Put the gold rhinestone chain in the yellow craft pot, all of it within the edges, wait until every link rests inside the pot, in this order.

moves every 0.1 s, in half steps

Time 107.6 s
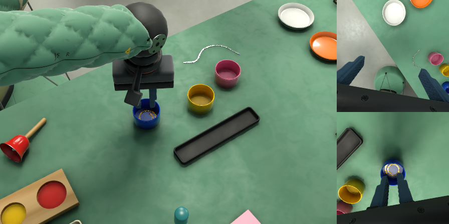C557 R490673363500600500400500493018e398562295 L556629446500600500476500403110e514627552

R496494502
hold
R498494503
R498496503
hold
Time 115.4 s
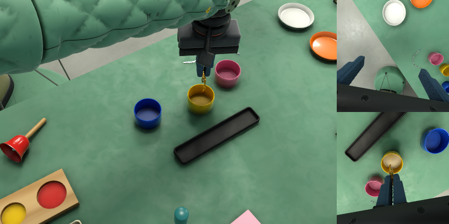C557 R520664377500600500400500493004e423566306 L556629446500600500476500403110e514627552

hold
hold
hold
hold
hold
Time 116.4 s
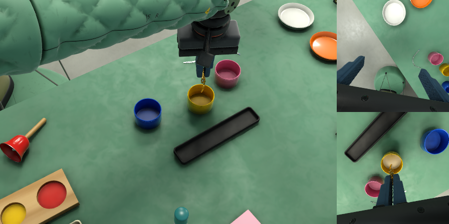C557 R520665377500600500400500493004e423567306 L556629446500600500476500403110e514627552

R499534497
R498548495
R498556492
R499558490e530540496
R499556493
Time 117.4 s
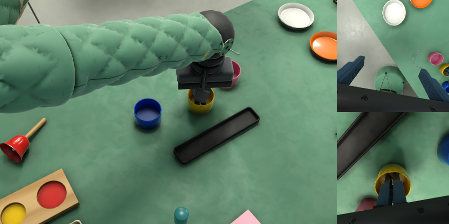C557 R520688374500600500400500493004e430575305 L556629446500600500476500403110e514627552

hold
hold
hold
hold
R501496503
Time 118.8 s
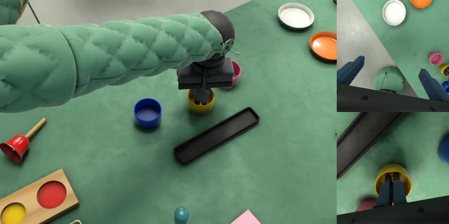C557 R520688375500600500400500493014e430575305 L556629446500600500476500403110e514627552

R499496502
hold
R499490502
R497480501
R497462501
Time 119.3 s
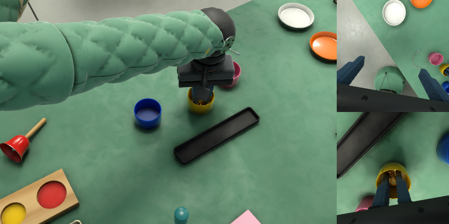C557 R520685375500600500400500493014e429575305 L556629446500600500476500403110e514627552

R497444501
R498426499e491488500
R500418496500500500540e488488498
R500416488500500500540e485486498
R499414481500500500540e482484499
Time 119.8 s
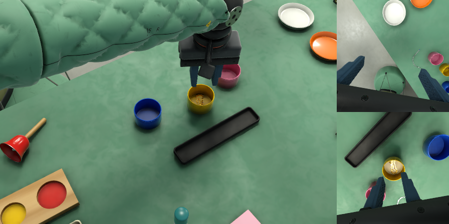C557 R520666373500600500400500492044e423569304 L556629446500600500476500403110e514627552

R498426478500500500540e487488499
R500438479500500500540e491494500
R499456486500500500540e501500503
R500470491499500502528e507502504
R499484497
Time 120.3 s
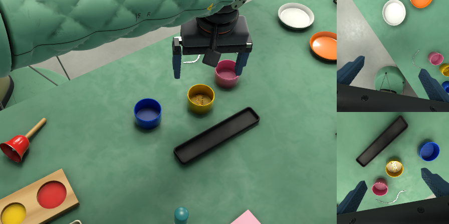C557 R521653369499600501400499492110e417565303 L556629446500600500476500403110e514627552

L499498502
hold
hold
hold
hold
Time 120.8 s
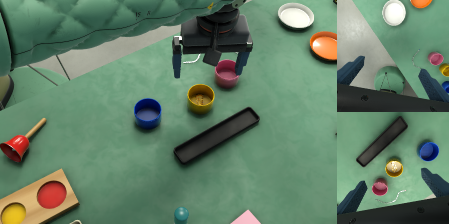C557 R521653369499600500400499492110e417565303 L556629446500600500476500403110e514627552

hold
hold
hold
hold
hold
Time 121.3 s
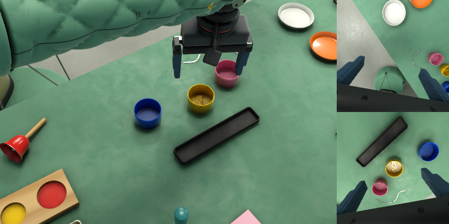C557 R521653369499600500400499492110e417565303 L556629446500600500476500403110e514627552

hold
hold
hold
hold
hold
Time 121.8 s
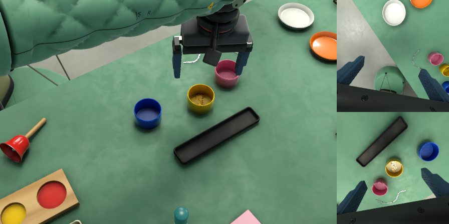C557 R521653369499600500400499492110e417565303 L556629446500600500476500403110e514627552

hold
hold
hold
hold
hold
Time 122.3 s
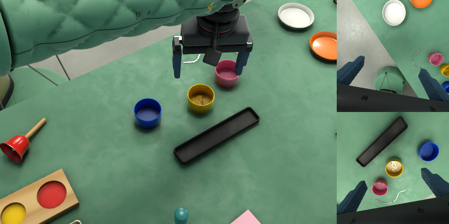C557 R521653369499600500400499492110e417565303 L556629446500600500476500403110e514627552

hold
hold
hold
hold
hold
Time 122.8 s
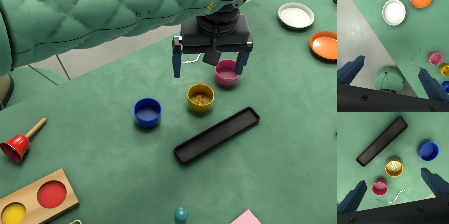C557 R521653369499600500400499492110e417565303 L556629446500600500476500403110e514627552

done
